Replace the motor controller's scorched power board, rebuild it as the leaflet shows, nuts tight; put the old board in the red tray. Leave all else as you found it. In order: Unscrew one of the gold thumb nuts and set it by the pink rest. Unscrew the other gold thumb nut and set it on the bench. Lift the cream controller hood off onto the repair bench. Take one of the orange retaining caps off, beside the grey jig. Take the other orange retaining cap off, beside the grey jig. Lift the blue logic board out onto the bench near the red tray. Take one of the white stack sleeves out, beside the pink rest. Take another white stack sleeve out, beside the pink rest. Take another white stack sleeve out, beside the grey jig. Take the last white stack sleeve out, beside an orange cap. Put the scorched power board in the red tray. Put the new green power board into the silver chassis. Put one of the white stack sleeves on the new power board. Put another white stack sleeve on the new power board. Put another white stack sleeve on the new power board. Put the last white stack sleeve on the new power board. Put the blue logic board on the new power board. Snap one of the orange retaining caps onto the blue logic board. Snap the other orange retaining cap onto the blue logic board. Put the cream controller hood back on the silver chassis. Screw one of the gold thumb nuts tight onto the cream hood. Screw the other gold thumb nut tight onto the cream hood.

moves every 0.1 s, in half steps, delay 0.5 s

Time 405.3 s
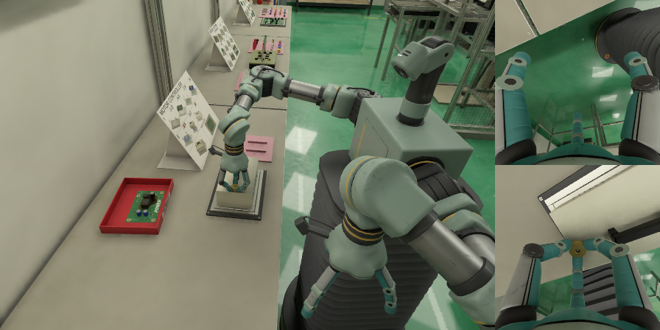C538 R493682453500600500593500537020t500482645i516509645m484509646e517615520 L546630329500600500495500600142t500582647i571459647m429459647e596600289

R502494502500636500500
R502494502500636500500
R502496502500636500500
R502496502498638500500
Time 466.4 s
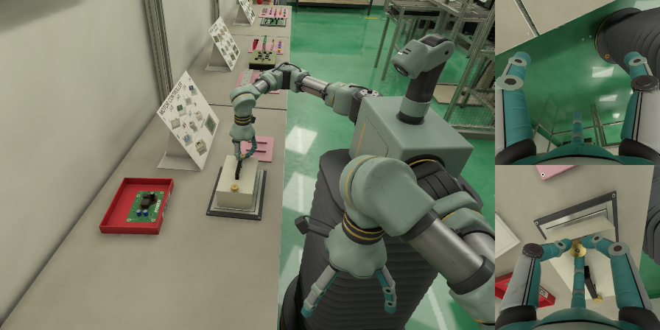C538 R499682499500600500556500417020t500482645i518505645m487512646e542623555 L546630329500600500495500600142t500582647i571459647m429459647e596600289

hold
hold
hold
hold
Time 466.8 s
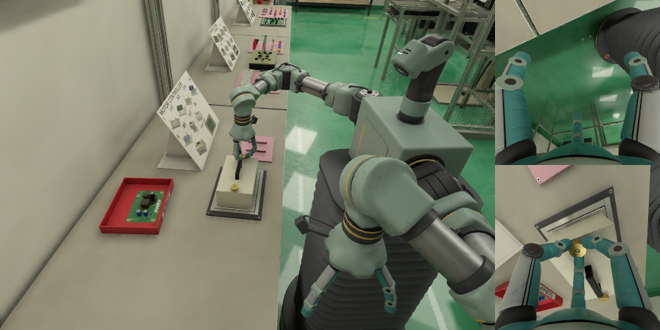C538 R499682499500600500548500412020t500482645i517506645m486511646e542623555 L546630329500600500495500600142t500582647i571459647m429459647e596600289

R502498500500524500500
R502498500500544500500
R502498500500544500500
Rt501520489i471494483m521478481
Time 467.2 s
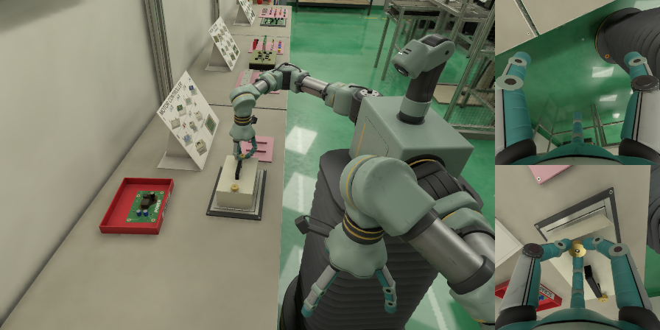C538 R499682499500600500550500414020t500482645i516508645m485509646e542623555 L546630329500600500495500600142t500582647i571459647m429459647e596600289

hold
hold
hold
Rt500511495i485495493m512489492
R502496502t500501500i499500500m501500500
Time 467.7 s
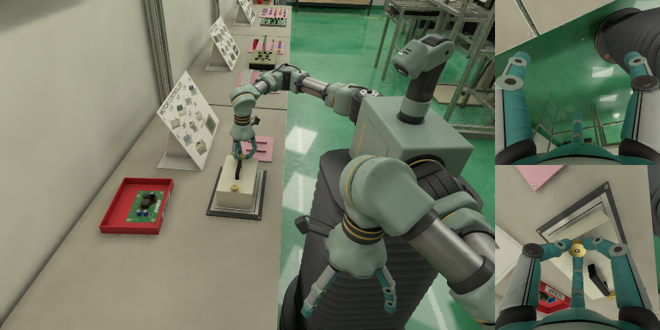C538 R499682499500600500535500406020t500482645i516508645m485509646e542624555 L546630329500600500495500600142t500582647i571459647m429459647e596600289

Rt500499500i501501500m499501500
Rt500498500i501502500m497500500
Rt500497499i502502499m497500499
Rt500492500i507505500m491504500
Rt500485501i513509501m485508501
Rm487507501
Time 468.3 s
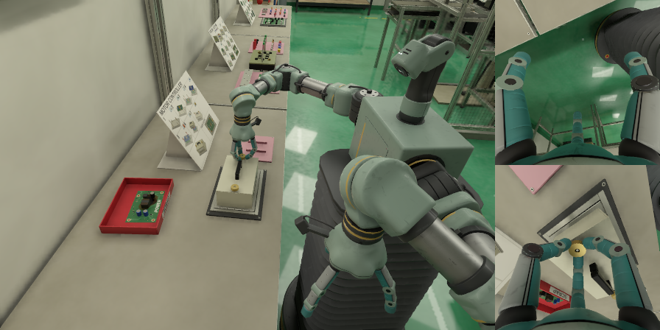C538 R498682499500600500531500405022t500480646i518508646m485511646e542624555 L546630329500600500495500600142t500582647i571459647m429459647e596600289

hold
R502498500
Rt500499500
hold
